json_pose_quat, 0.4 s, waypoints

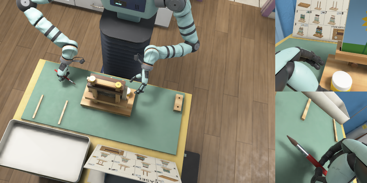R 444 -267 33, 0 1 -100, 91 -41 0, 0, tips 14 30 90, 16 47 91, 6 37 55. L 431 129 102, 40 -57 -72, -81 -58 1, 59, tips 13 -4 105, 20 -75 106, 6 -75 106. Base. Camera 999 161 1312, -41 -1 -91, -21 97 9
{"right": {"position": [0.444, -0.267, 0.033], "rotation": [0.002, -0.840, -0.542, -0.003], "gripper": 0.000, "thumb": [0.014, 0.030, 0.090], "index": [0.016, 0.047, 0.091], "middle": [0.006, 0.037, 0.055]}, "left": {"position": [0.431, 0.129, 0.102], "rotation": [0.177, 0.825, -0.422, 0.333], "gripper": 0.059, "thumb": [0.013, -0.004, 0.105], "index": [0.020, -0.075, 0.106], "middle": [0.006, -0.075, 0.106]}, "base": [0.000, 0.000, 0.000]}

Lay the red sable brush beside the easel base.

{"right": {"position": [0.449, -0.217, 0.067], "rotation": [0.205, -0.757, -0.620, -0.017], "thumb": [0.015, 0.032, 0.089], "index": [0.016, 0.044, 0.090], "middle": [0.006, 0.037, 0.054]}, "left": {"thumb": [0.013, -0.003, 0.105]}}
